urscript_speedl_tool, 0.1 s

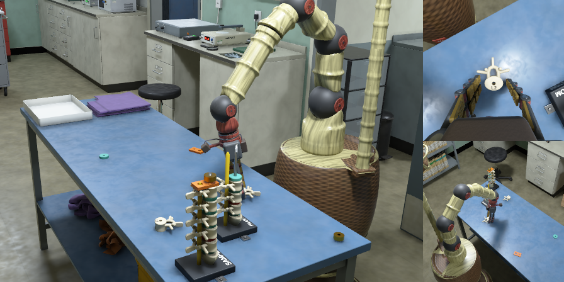R 106 720 1497, 22 98 3, 10 1 -100, 65. Base. Camera 749, 1 35 94, 100 -2 0

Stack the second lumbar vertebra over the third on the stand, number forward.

speedl(in_tool([0.000, 0.000, 0.000, 0.00, 0.00, 0.00]), a=5)
rq_move(194)
set_base([0.000, 0.000, 0.00])
